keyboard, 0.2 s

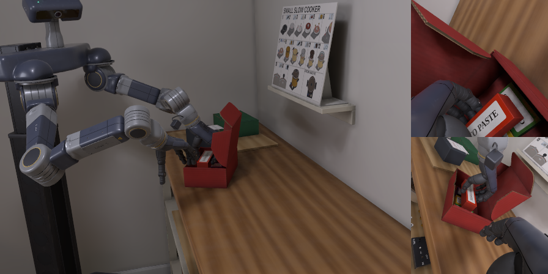R -119 435 1178, 10 98 15, 55 -18 82, 96, tips 15 -12 123, 21 105 124, 4 106 125, -13 107 122, -28 104 102. L -29 489 1419, -10 96 25, -96 -16 22, 35, tips 15 -21 124, 21 -72 125, 4 -71 125, -13 -70 122, -27 -68 109. Base. Camera 1421, -2 28 96, 100 6 0

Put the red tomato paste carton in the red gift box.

L> d1 f15 x15
